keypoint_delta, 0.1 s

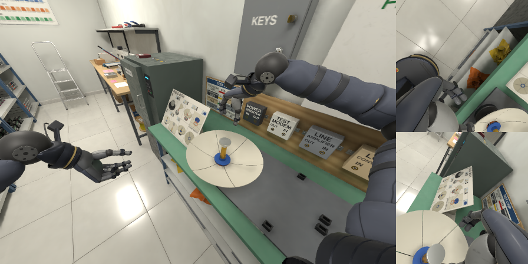R 122 267 448, -2 100 2, -39 -2 92, 68, tips 15 5 124, 24 88 125, 6 88 125, -10 40 66, -21 39 59. L -246 353 306, 82 29 48, 31 -95 5, 41, tips 15 -19 125, 23 -75 126, 7 -75 125, -10 -40 66, -21 -39 60. Base. Camera 1470, 0 61 79, 100 0 0

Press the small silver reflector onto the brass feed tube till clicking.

done
